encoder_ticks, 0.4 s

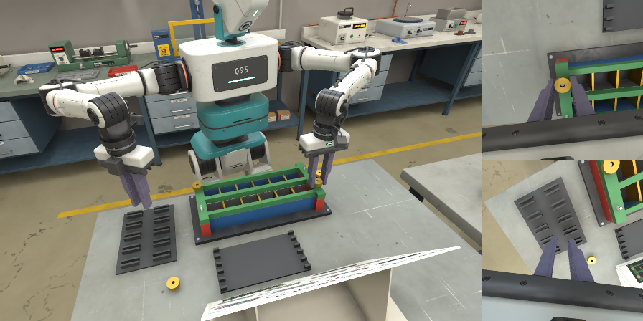R joints 107 77 -96 106 -84 98 -108, 408 -410 982, 1 0 -100, 68 73 1, 23. L joints 96 24 -97 87 96 -86 -125, 492 90 923, 0 0 -100, -14 -99 0, 30. Torso joints 346. Base. Camera 976 -356 1464, -75 31 -59, 41 91 -4
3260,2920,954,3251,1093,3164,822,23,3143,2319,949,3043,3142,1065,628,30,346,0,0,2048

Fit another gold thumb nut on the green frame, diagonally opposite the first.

3261,2919,955,3251,1094,3166,822,23,3142,2324,950,3047,3141,1070,383,0,345,0,0,2048
